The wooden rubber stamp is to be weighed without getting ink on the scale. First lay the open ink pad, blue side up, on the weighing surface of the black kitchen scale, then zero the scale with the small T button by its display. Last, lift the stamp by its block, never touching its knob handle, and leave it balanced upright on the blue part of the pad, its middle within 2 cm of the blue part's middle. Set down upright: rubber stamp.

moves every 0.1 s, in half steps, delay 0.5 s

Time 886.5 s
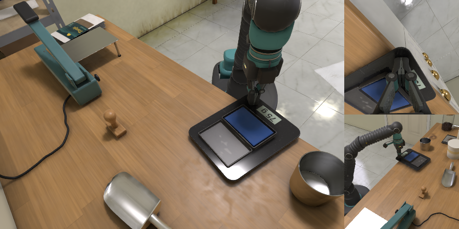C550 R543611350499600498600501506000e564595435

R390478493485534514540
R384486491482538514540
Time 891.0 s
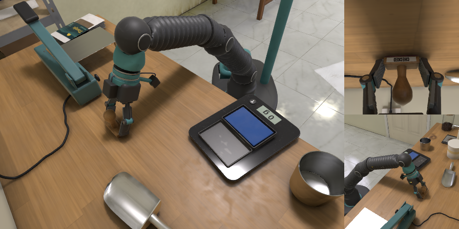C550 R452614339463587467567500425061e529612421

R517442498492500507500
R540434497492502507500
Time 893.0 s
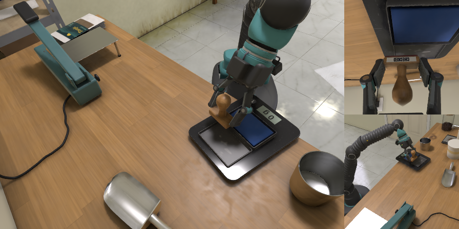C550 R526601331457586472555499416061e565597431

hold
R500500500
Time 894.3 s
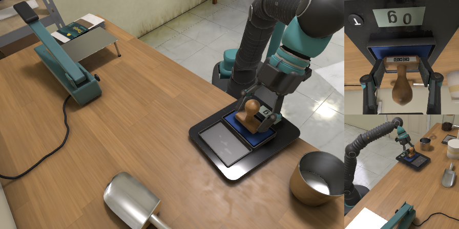C550 R537606330457587474552500415061e569596432

R500500500
hold
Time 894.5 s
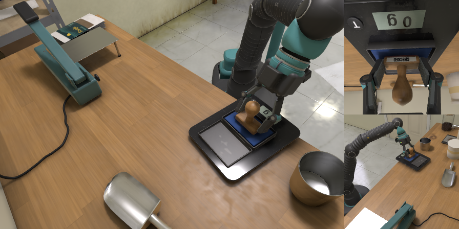C550 R537606330457587474552500415061e569596432

hold
hold
hold
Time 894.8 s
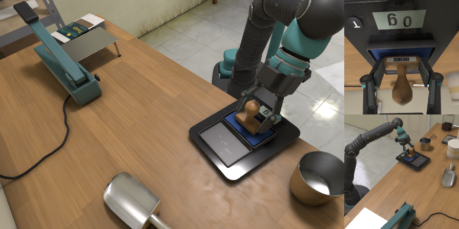C550 R537606330457587474552500415061e569596432

hold
R502496501
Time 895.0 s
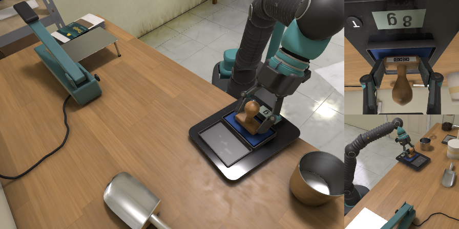C550 R537606330457587474552500415065e569596432

R510480507
R519460512
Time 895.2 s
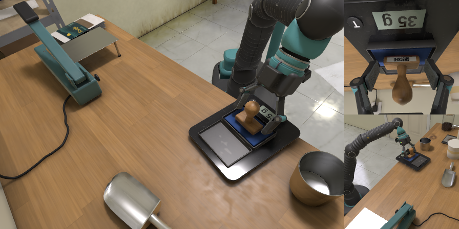C550 R537606330457587474552500415096e569596432

R528440519
R533432522
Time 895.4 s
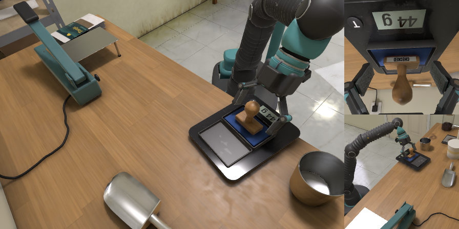C550 R537606330457587474552500415096e569596432

R533432532
R529442539
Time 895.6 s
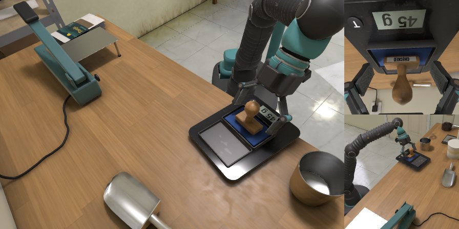C550 R537606330457587474552500415096e569596432

R523456547
R516470549
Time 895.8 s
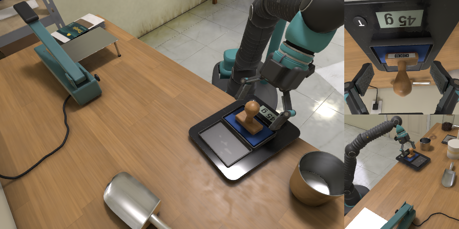C550 R540600332457587474552500415096e570597430

R512478544
R510484537
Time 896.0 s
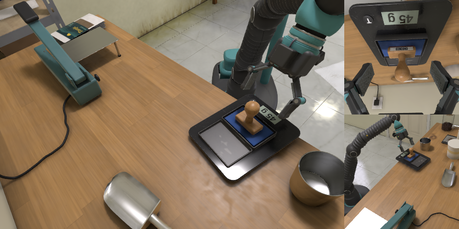C550 R543594334457587474553500415096e570597429

R504492521
R501496508
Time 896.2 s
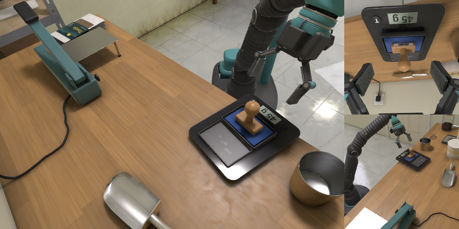C550 R546587339458587474553500415096e572597430

hold
hold
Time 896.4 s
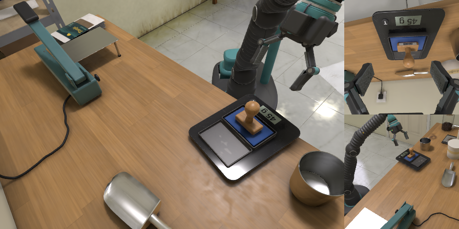C550 R548584344457587474553500415096e572596434

hold
hold
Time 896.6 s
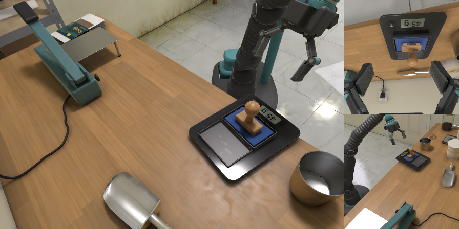C550 R549583347457587474553500415096e572595436

hold
hold
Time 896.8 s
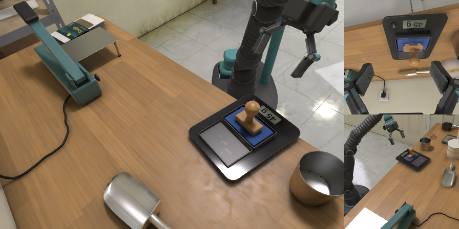C550 R549582348457587474552500415096e572595436

hold
hold
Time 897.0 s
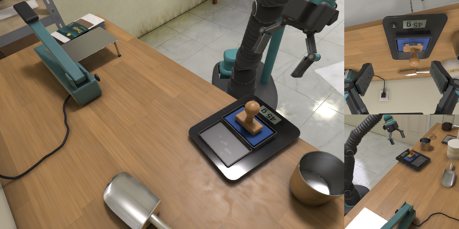C550 R549582348457587474552500415096e572595436

hold
hold
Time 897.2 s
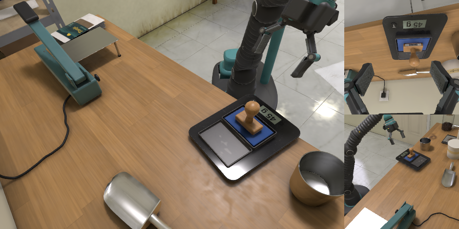C550 R549582348457587474552500415096e572595436

hold
hold
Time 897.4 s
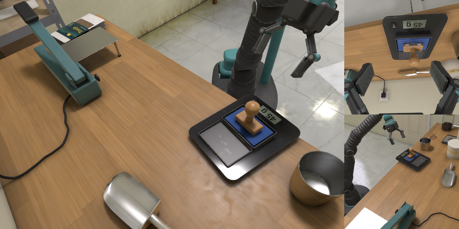C550 R549582348457587474552500415096e572595436

hold
hold
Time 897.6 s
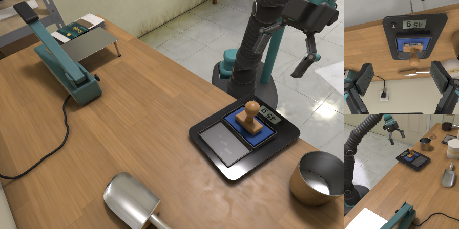C550 R549582348457587474552500415096e572595436

done
